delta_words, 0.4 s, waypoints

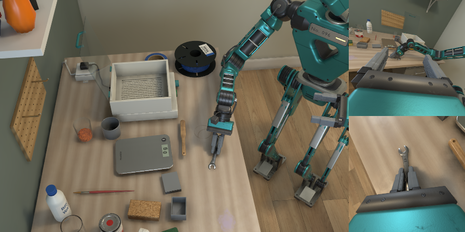R 122 1238 955, -18 78 -60, -96 0 29, 13. L 452 990 939, -95 7 30, 29 -8 95, 94. Camera 2006, -2 73 68, 100 3 0

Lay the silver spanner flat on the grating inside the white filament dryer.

R left 76 up 117 away 71 cw 3 close 13
